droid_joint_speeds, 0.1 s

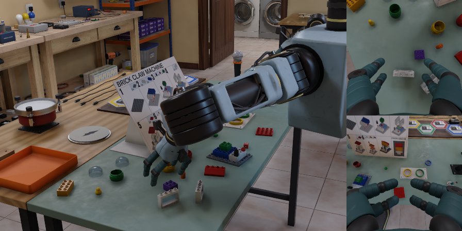R joints 91 109 -89 133 -94 48 -82, 442 -358 259, 66 22 -72, 31 -95 0, 20, tips 19 -18 109, 19 18 109, -19 18 109, -19 -18 109. L joints 62 90 -89 138 -132 54 -39, 391 287 97, 44 -8 -90, -17 -99 0, 78, tips 19 47 131, 19 -47 131, -19 -47 131, -19 48 131. Torso joints 700. Base. Camera -382 1065 669, 64 -68 -35, -74 -67 -4

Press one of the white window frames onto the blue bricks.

[0.00, 0.00, 0.00, 0.00, 0.00, 0.00, 0.00, 0.82, 0.000, 0.000, 0.000, 0.000, 0.000, 0.000, 0.000, 0.000, 0.000, 0.000, 0.000, 0.000, 0.00, 0.00, 0.00, 0.00, 0.00, 0.00, 0.00, 0.29, 0.000, 0.000, 0.000, 0.000, 0.000, 0.000, 0.000, 0.000, 0.000, 0.000, 0.000, 0.000, 0.000, 0.000, 0.000, 0.00]
